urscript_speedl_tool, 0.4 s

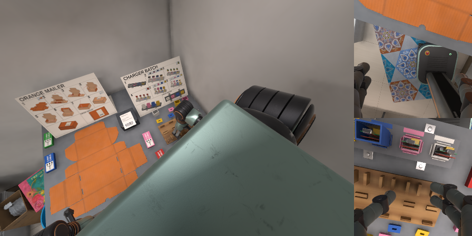R 29 709 315, 0 100 0, -71 0 -71, 52, tips 0 -35 145, 12 34 146, -12 34 146. L -331 675 -114, 0 100 0, 72 0 69, 126, tips 0 75 145, 12 -74 147, -12 -74 147. Base. Camera 816, 0 87 50, 100 0 0

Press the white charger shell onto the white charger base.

speedl(in_tool([0.001, 0.000, -0.001, 0.00, 0.00, 0.00]), a=5) # right
rq_move(148) # right
set_thumb([0.000, 0.000, 0.000]) # right
set_index([0.000, 0.000, 0.000]) # right
set_middle([0.000, 0.000, 0.000]) # right
speedl(in_tool([-0.001, -0.001, 0.000, 0.00, 0.00, 0.00]), a=5) # left
rq_move(0) # left
set_thumb([0.000, 0.000, 0.000]) # left
set_index([0.000, 0.000, 0.000]) # left
set_middle([0.000, 0.000, 0.000]) # left
set_base([0.012, 0.001, 0.193])
